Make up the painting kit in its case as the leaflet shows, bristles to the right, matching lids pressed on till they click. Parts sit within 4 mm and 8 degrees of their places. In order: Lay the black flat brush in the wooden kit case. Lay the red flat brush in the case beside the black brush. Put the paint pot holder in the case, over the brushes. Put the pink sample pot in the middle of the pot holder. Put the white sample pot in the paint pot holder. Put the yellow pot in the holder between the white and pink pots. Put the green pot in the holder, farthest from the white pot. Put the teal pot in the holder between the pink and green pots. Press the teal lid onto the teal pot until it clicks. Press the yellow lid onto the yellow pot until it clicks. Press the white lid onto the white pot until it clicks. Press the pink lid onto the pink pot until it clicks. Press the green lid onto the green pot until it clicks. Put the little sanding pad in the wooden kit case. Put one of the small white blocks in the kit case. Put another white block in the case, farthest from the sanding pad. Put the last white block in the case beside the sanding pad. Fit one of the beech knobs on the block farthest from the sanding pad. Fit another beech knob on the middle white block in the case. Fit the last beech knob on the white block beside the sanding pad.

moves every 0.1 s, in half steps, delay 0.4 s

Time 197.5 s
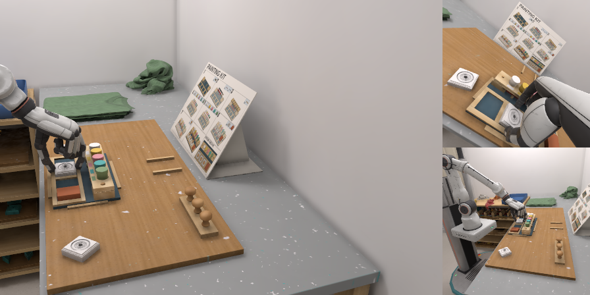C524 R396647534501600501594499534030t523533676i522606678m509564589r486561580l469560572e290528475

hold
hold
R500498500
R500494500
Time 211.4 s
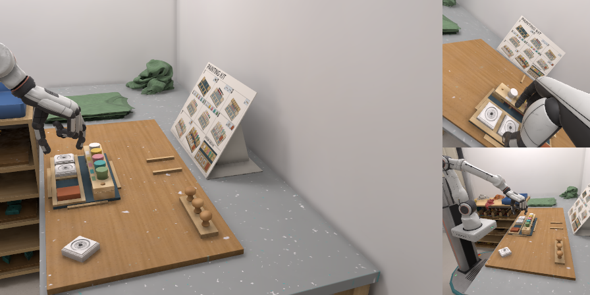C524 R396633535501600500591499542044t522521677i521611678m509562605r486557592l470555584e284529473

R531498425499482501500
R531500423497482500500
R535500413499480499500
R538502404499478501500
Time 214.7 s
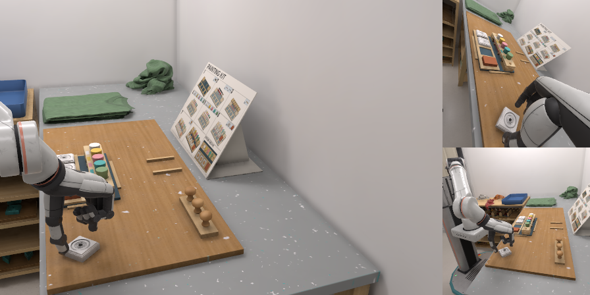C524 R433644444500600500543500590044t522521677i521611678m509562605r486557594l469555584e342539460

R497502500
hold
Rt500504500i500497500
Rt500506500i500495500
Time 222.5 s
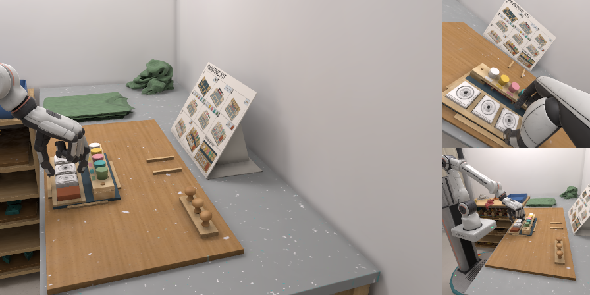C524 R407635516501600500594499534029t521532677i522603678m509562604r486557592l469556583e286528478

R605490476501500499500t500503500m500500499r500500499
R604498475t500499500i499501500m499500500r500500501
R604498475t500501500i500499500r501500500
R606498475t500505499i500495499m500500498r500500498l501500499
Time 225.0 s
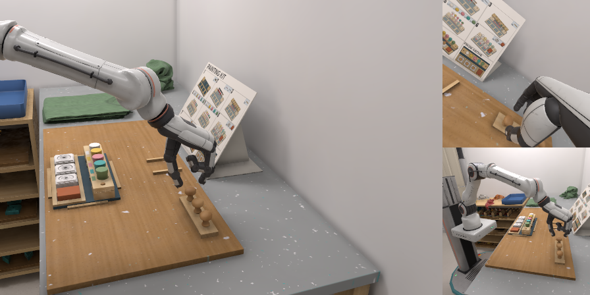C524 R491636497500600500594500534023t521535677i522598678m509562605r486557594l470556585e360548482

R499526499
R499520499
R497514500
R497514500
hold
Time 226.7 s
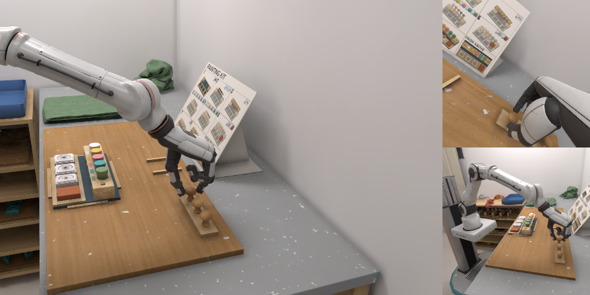C524 R490643497500600500594499534012t521543677i521592678m509562605r486557594l470556585e362549482

Ri501495499r500500496
Rt501506499m500500495r500500496l501501496
Rm500500496r500500496
Rm500500496r500500496l500501497
Rm500500496r499501496l500501497
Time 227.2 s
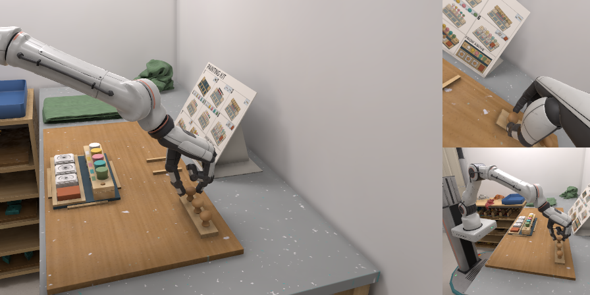C524 R490643497500600500594499534012t521543676i522590678m509562601r486557590l470556581e362549482

R497484500m500500496r499501496l500501497
R497462500
R489436506m500501497r500502498l500501498
R470418515
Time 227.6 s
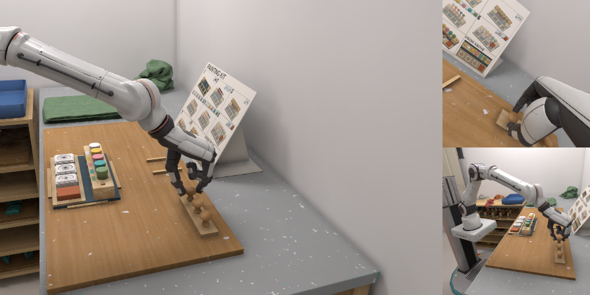C524 R490643497500600500594499534011t522543676i522591678m509562596r486557586l470557577e362549482

R446418528
R423438539r500501499
R409464547499498501500
R402480551
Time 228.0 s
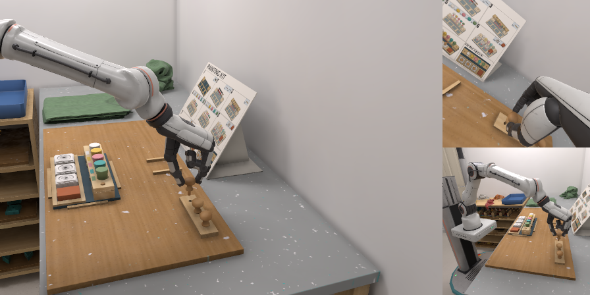C524 R488631499501600501594499534012t522543676i522591678m509563592r486559583l469558575e357545482

R399492551
R400498550
R399500551
R399500551
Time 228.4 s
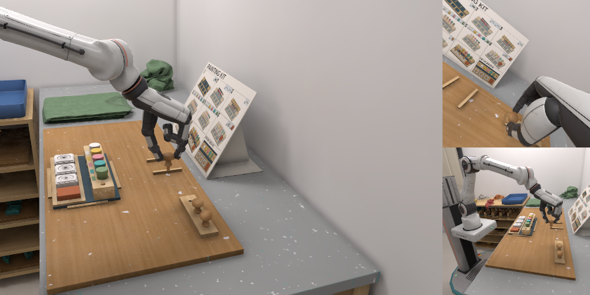C524 R470621509502600500594498535012t522543676i522591678m509563592r486560582l469559574e339534485

R397500552
R402498551
R400500550
R399500551
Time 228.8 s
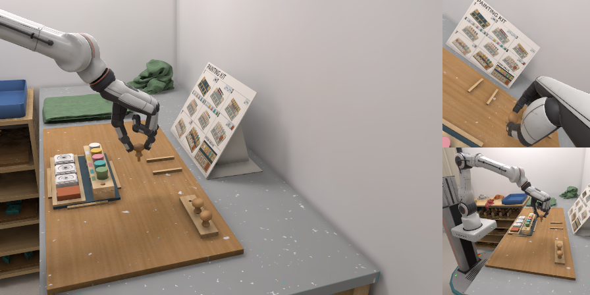C524 R446621521502600500594498535012t522543676i522591678m509563592r486560582l469559574e320528485

R399500551
R399500551
R400504552
R402508551
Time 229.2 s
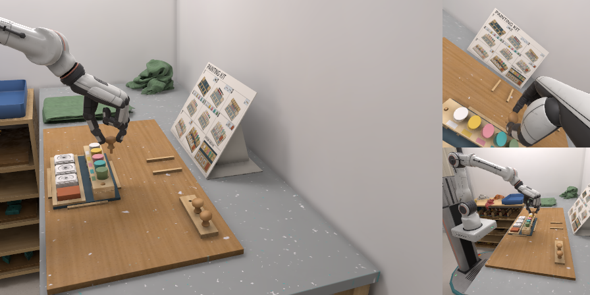C524 R424621532502600500594498535012t522543676i522591678m509563592r486560582l469559574e304527482

R407520548
R413538545
R432550536
R457554522
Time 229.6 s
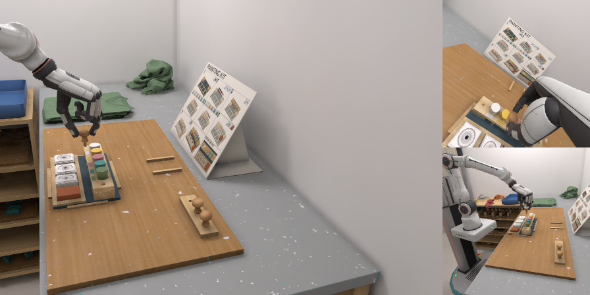C524 R406622542502600500594498535012t522543676i522591678m509563592r486560582l469559574e291528475

R480544508
R493522501
hold
R500498500
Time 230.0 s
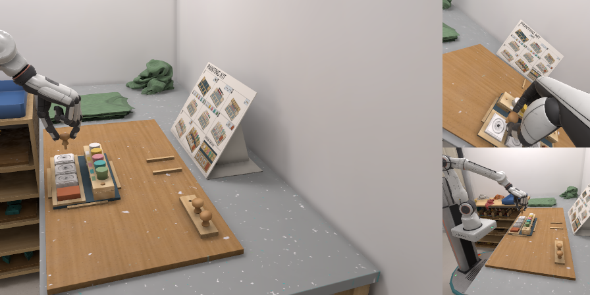C524 R391631550502600500594499535012t522543676i522591678m509563592r486560582l469559574e290528471

hold
R499502499
R500506497
R500510497
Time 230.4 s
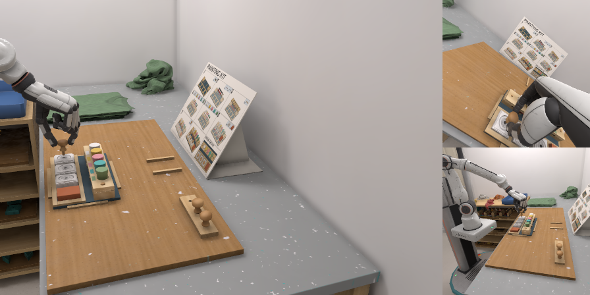C524 R390634551500600500594499535012t522543676i522591678m509563592r486560582l469559574e291528471

R500512500
R500510500
R499510499
R500510497
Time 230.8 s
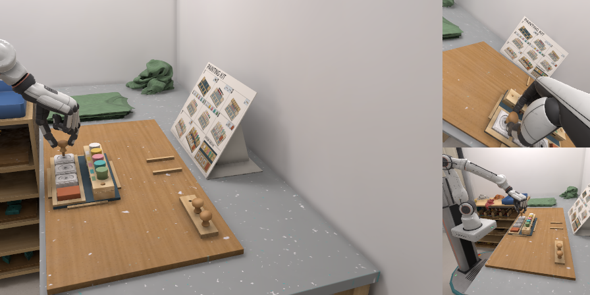C524 R390636551500600500594500535012t522543676i522591678m509563592r486560582l469559574e291528472

R500512497
R501510499
R500508500
R499506499
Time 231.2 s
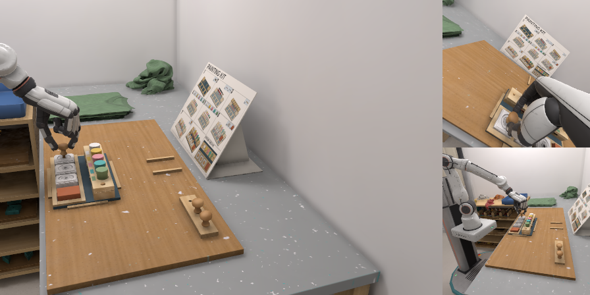C524 R390638551500600500594500535012t522543676i522591678m509563592r486560582l469559574e292528473

hold
hold
hold
hold
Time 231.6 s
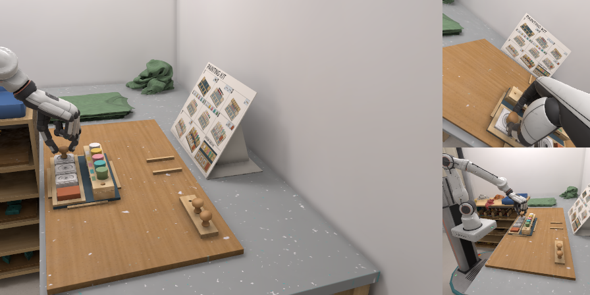C524 R390640551500600500594500535012t522543676i522591678m509563592r486560582l469559574e293527474

hold
R501500499
R501502499
hold
R500500500
R500498497
R500500497
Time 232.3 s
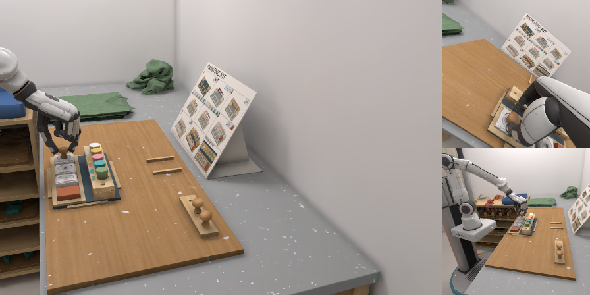C524 R390641551500600500594500535012t522543676i522590678m509563592r486560582l469559574e293527474

hold
hold
hold
Rt501505499i500495499
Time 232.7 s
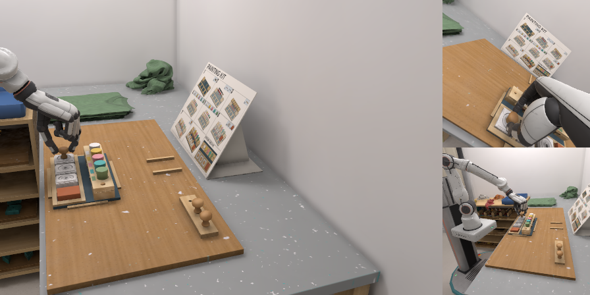C524 R390641550500600500594500535012t522543676i522591678m509563592r486560582l469559574e293528474

Rt501502500i500498500
Rt500499500i500501500
hold
Rt500498500i500502500
Rt500498500i500502500
Rt500497500i500504500
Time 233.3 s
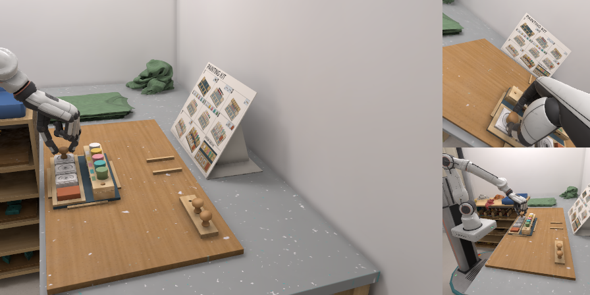C524 R390641551500600500594500535013t522543676i522591678m510563592r486560582l469559574e293527474

Rt500496500m500500503r500499502l500499502
Rt500496500m500499507r500497504l501497504
Ri500502500m500499505r500496505l500499504
Rr500497505l500499502
